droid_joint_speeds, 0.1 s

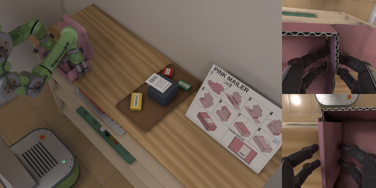R joints -18 -12 39 77 133 130 60, 438 -80 894, 0 0 -100, -3 100 0, 38, tips 18 -27 146, 18 27 146, -18 27 146, -18 -25 146. L joints -17 -20 23 100 136 109 73, 433 135 882, 28 9 -96, -5 100 8, 8, tips 18 14 147, 18 -10 145, -18 -14 147, -18 14 147. Torso joints 823. Base. Camera -74 -1092 2110, 42 43 -80, 71 -70 0

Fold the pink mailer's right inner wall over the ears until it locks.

[0.10, -0.03, 0.00, 0.05, 0.16, 0.01, -0.03, 0.79, 0.000, 0.014, -0.004, 0.000, -0.012, -0.001, 0.000, -0.012, 0.000, 0.000, 0.014, -0.002, 0.00, 0.00, 0.00, 0.00, 0.00, 0.00, 0.00, 1.00, -0.001, -0.009, -0.004, 0.000, 0.000, 0.000, 0.000, 0.000, 0.000, 0.000, 0.000, 0.000, 0.000, 0.000, 0.000, 0.00]
